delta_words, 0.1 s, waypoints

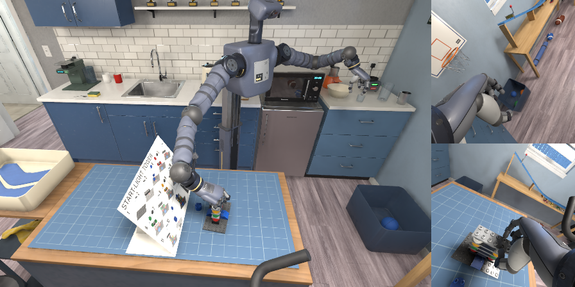R -1 685 571, 9 98 18, 97 -5 -22, 16, tips 17 25 107, 19 67 108, 6 45 62, -10 43 56, -22 42 51. L 806 472 1182, 1 100 0, -82 0 58, 27, tips 15 -18 124, 15 -75 126, 6 -43 74, -10 -40 66, -21 -39 60. Base. Camera 819, 0 57 82, 100 1 0

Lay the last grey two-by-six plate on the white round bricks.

R right 1 down 1 away 1 tipaway 0 close 15t500513495i502484492m500500500r500499500l500500500 L away 1 tipaway 0 open 1t500500500i500500500m500500499r500499500l500500500 B500500500
